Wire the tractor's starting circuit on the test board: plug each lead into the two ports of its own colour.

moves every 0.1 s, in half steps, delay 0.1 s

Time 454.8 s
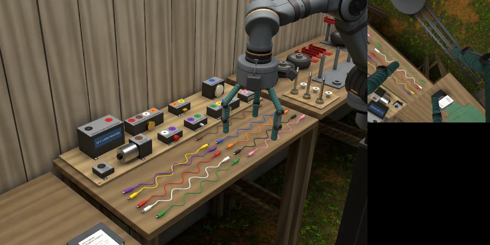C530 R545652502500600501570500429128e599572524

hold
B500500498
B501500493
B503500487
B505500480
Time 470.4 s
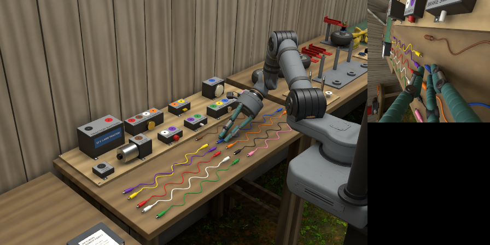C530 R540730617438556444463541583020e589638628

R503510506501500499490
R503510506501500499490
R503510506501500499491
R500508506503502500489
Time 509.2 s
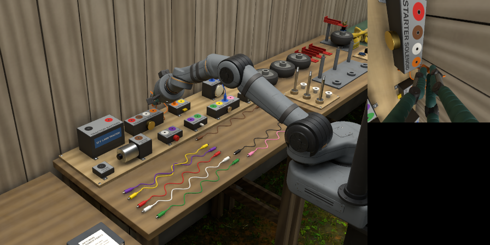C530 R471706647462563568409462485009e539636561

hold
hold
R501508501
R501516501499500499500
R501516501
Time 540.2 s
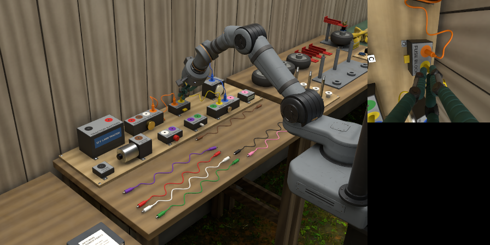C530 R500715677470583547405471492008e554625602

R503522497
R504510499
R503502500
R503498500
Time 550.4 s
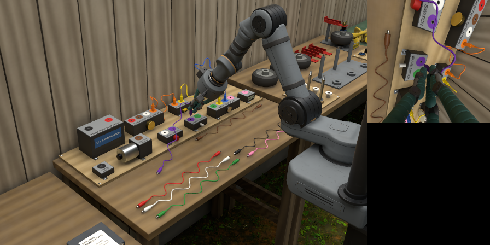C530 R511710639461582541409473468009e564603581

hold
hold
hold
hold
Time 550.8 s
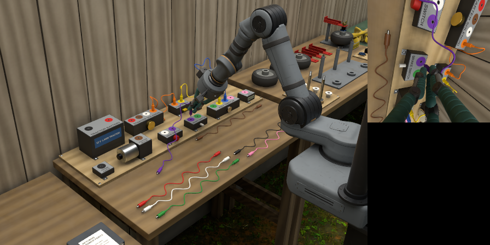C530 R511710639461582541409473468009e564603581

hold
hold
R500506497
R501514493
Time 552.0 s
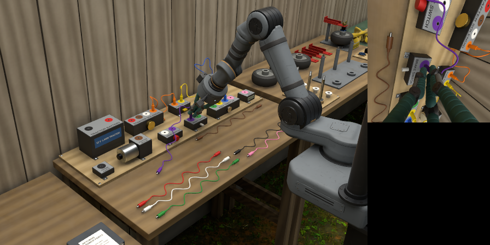C530 R511715638460582542410472468009e562605583

R501534499494500497500
R503540497
hold
R503530497
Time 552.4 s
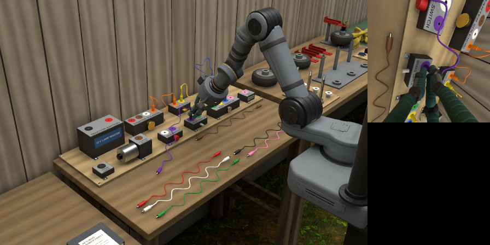C530 R511716638458580542410471467009e561606585

R501520499
R501508499
R500502500496500496500
R500496500
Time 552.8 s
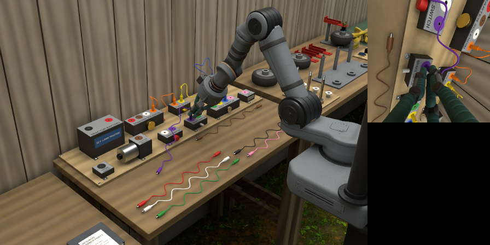C530 R511716638460582541409472468009e562606584

R500494500
hold
hold
R501498499500500500500
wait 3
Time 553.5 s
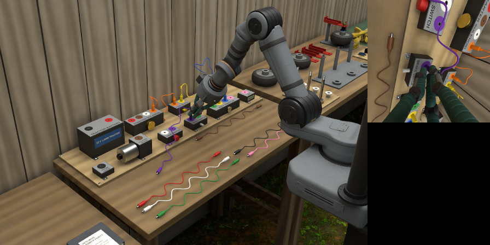C530 R511716638461583540409473468008e562606584

R500500500
hold
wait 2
R500500500500500500512
hold
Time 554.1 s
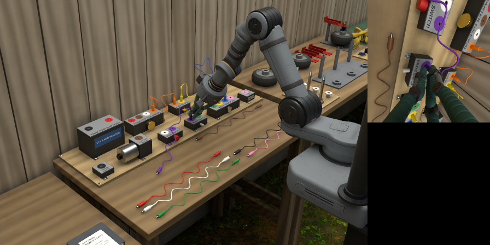C530 R511716638461583540409473468008e562606584

hold
hold
R503498497
R510486490501500501500
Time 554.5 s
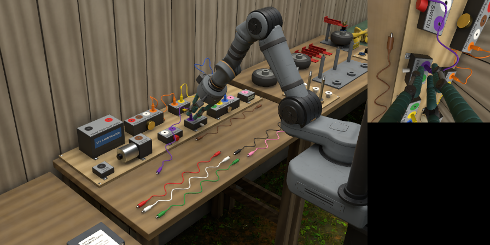C530 R511716639461583540409473468021e562606584

R517472483
R524462473499502499500
R527460467491506497500
R518466459479512496500
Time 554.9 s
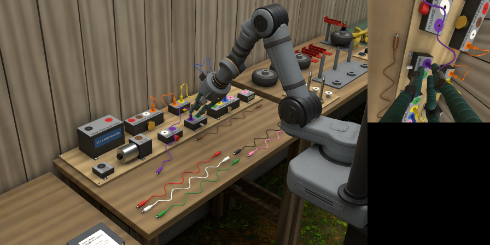C530 R514711635461583540409472469021e566602579

R509476450466518492500
R497488438456522491500
R481498425450524491500
R470504423449526489500
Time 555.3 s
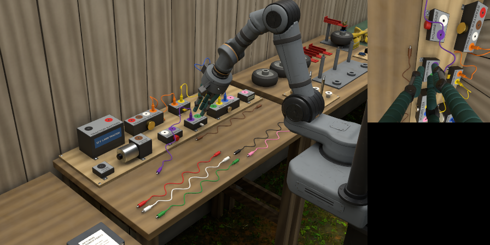C530 R517705624470592526405472487021e573598577

R464510425448526488500
R463514430446526489500
R463516432448526491500
R464514434450526491500
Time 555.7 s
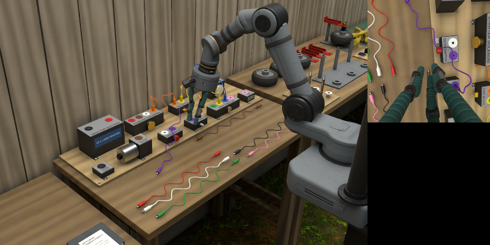C530 R510706609480598494403481516021e564603582

R464514431450526491500
R464516431448526491500
R465516435449528492500
R465518438450528491500
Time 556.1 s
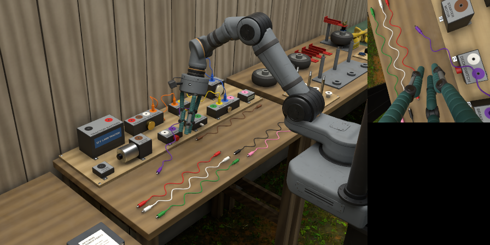C530 R502710594484591462408500539021e554613590

R465518435450526491500
R467522437450526491500
R470526442452526489500
R477530455457524492500
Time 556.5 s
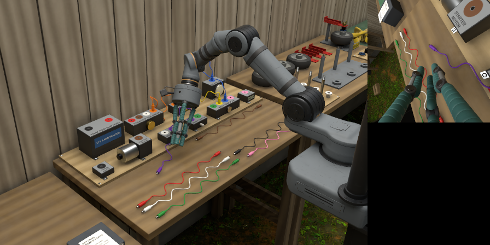C530 R495714580480573434418524552021e547626597

R484530468469520495500
R491528477483512497500
R494522483
R497512492
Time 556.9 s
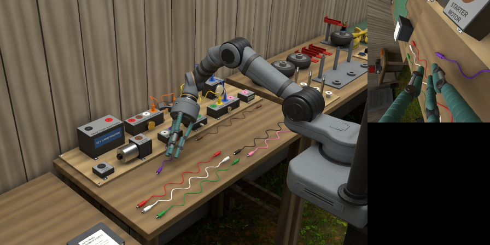C530 R491720572473556422428541555021e543637602

R501504499500500500500
hold
hold
R492504500500502500500
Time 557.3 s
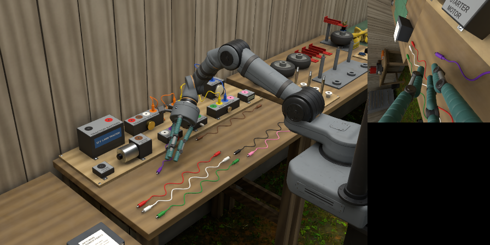C530 R490721571473556422428542555021e543638601

R480510500
R469514500500504500500
R465518499500506500500
R470522499500506500500
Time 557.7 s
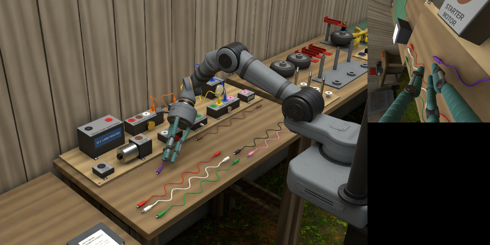C530 R487723571471556422429542556021e541641601

R480524497500506500500
R490520499
R496516499501502501500
R500512500
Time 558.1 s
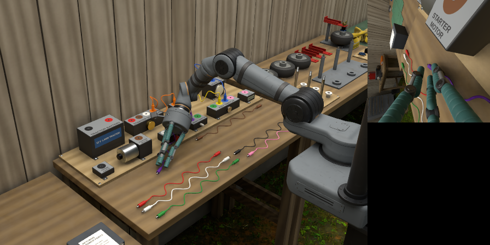C530 R482728570469556423431542558021e538646600

R500508500
R500504500
hold
hold
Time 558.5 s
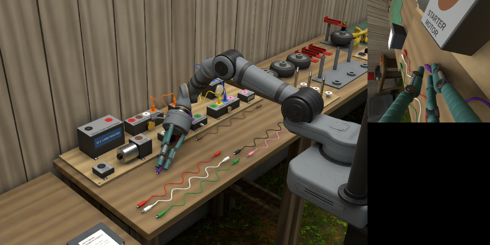C530 R482730570468556423431542559020e538647600

R500506500
R500510500500500500479
hold
hold
hold
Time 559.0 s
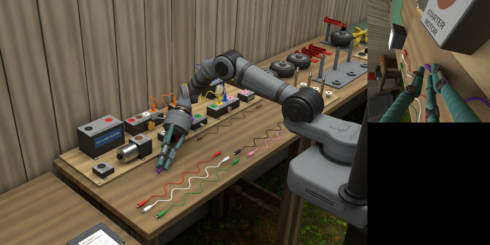C530 R482730570468555423431542559016e538648601

hold
hold
hold
hold
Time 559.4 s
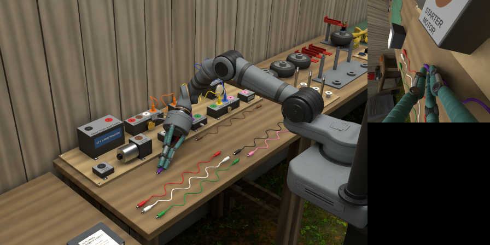C530 R482730570469555423431542559009e538648601

R497494500
R497482500503500500500
R497466500510496501500
R499454501520490500500
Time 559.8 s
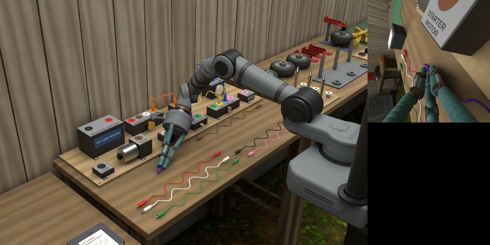C530 R482729570468556424431541559008e538646600

R502444513534484500500
R505442527544480501500
R510452544548478502500
R513464555551476502500
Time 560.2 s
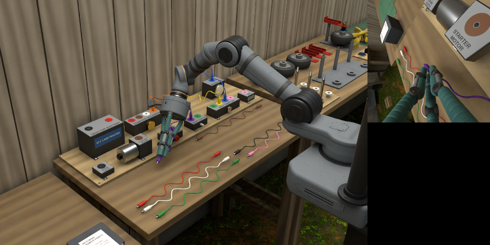C530 R482717573475573436424526560008e540630593

R515474559552476501500
R516480558554476499500
R518486556554476502500
R518488556554478502500
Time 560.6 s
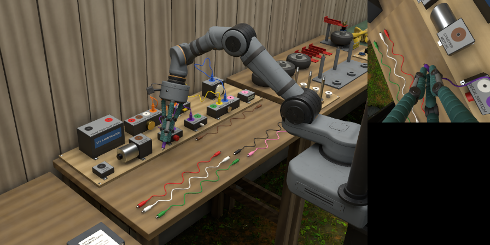C530 R485711586483592465414503551008e544618584

R519490555554478499500
R520490554554478499500
R522492552555478501500
R522494555555478501500
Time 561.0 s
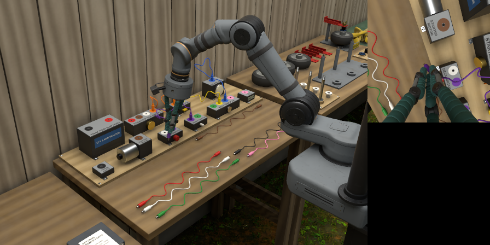C530 R489708598484599500407485533008e549609574

R520496554554478499500
R517500551551478499500
R515502542544482501500
R509504534535486501500
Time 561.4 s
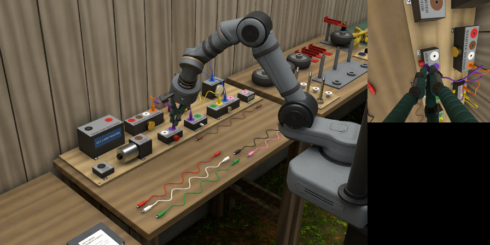C530 R494707610479591535404475508008e552604564

R505508530528488500500
R496512530517494500500
R490514530507498499500
R488514524
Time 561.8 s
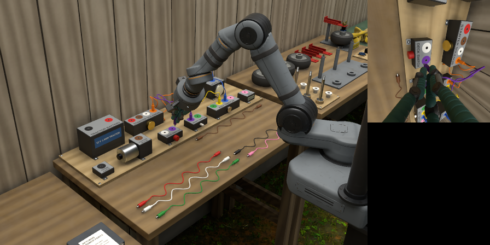C530 R494708616475582551404474494008e549605561

R489510514
R496504504
hold
hold
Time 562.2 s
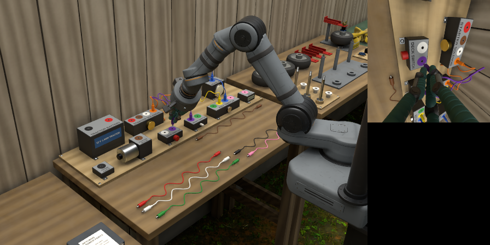C530 R492710620475582551403475494008e547607563

hold
hold
hold
hold
R497506500
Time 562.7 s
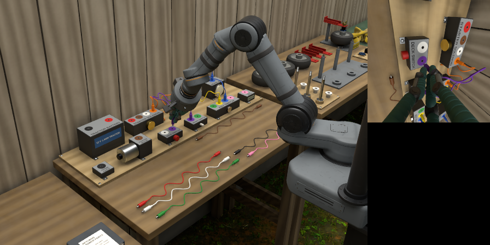C530 R492710620475582551403475494008e547607563

R496512499
R496514499
R499512499
R500510500
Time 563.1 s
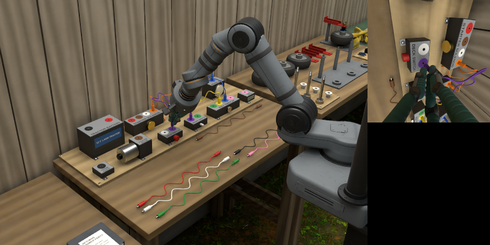C530 R491713620475582551403475494008e545608563

R500510500499500499500
R500512500
R500518500499500499500
R501524499
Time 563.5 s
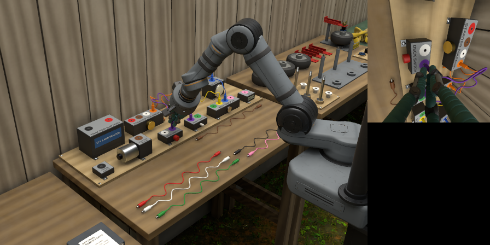C530 R491714620475582551403475494008e544609564

R501528499497500497500
R503534500
R501536501
R503532500493500496500
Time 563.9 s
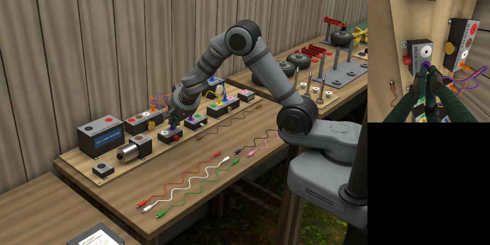C530 R491716620475582552404474494008e543610564

R503530500
R501520501
R501510501497500497500
R500502503
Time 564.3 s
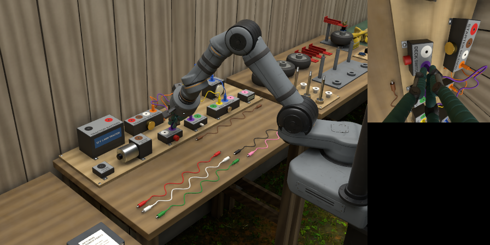C530 R491716620476583551403475494008e543610564

R500496503
hold
R500496503501500501500
hold
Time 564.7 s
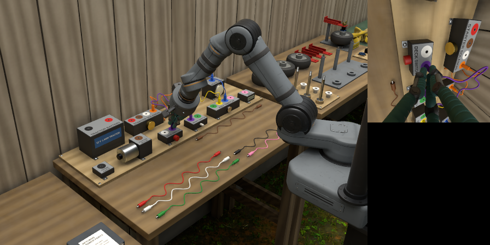C530 R491716620476583550403476494008e544610564

hold
R500500500500500500500
hold
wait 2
R500500500500500500512
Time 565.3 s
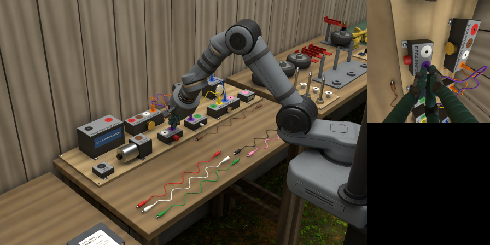C530 R491716620476583550403475494008e544610564

hold
hold
hold
R500500500
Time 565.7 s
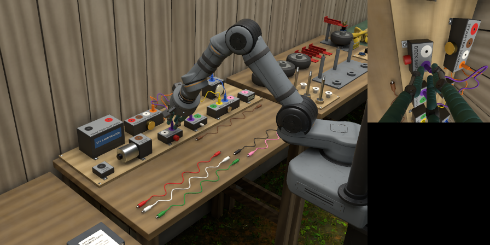C530 R491716620476583550403475494020e544610564

R504490493
R510476482
R515462467497502500500
R519456457494504500500
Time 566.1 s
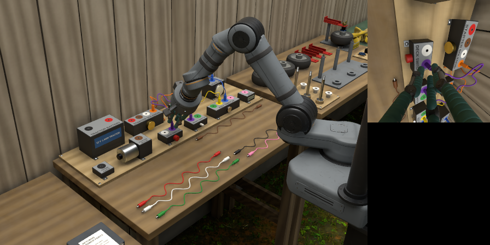C530 R493712617476583550403475494020e546608563

R518464447483512503500
R511472438470518505500
R502484424459524505500
R493496407452528506500
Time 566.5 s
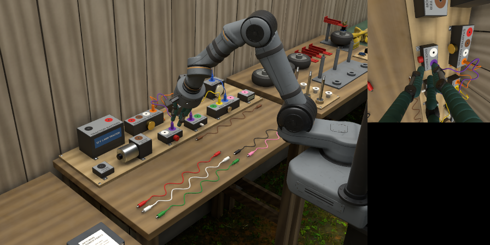C530 R496704605478589540404472509020e554601558

R488506395448530508500
R483510394448530508500
R481512397448530508500
R481514400446530509500
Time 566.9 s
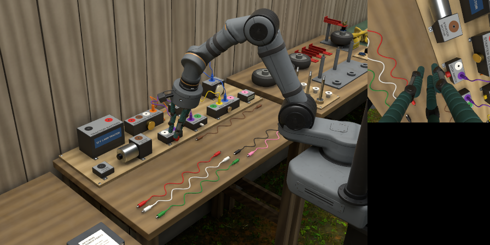C530 R493705583478597510411476539020e555601559

R481516400446530509500
R483516400446530509500
R483514400446530509500
R482514401446532509500
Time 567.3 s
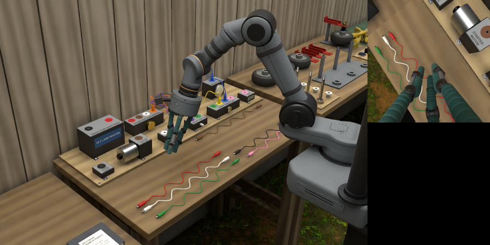C530 R489709561471593479424491565020e554602561

R483514403445532508500
R483514403446530509500
R483518403448532508500
R482522407448532508500
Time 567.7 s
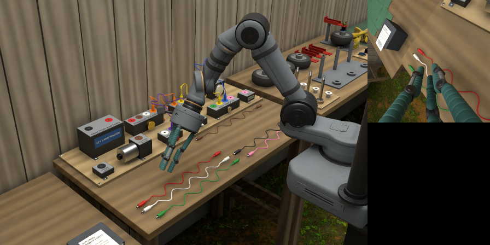C530 R486712539458578453441516579020e550605564

R479528421453528508500
R477534446462524507500
R480534466475518506500
R486530483489510503500
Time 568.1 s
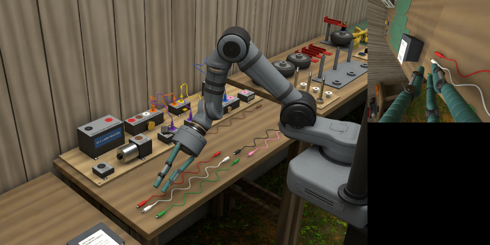C530 R482718523444558441456539581020e537615563

R491520492
R497508497497500500500
R500502500
hold
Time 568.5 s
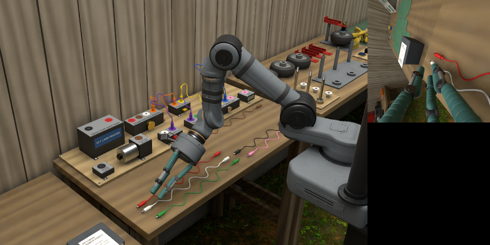C530 R480721522442556440457542580020e532622563

hold
R494502500
R484506504
R475512509501498499500
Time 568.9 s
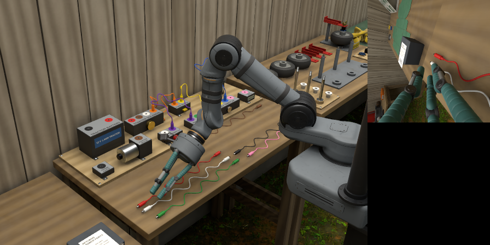C530 R479722522442556440457542580020e532622563

R466516512
R468518510500498500500
R475522506500498500500
R484522504
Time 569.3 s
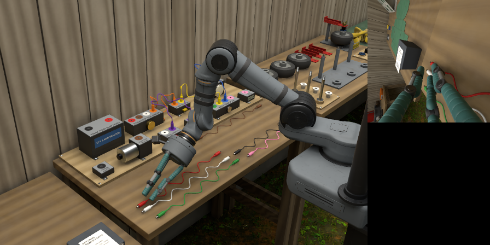C530 R473726524444556439456542579020e529626565

R494518500
R499514499
R499510499
R500506500
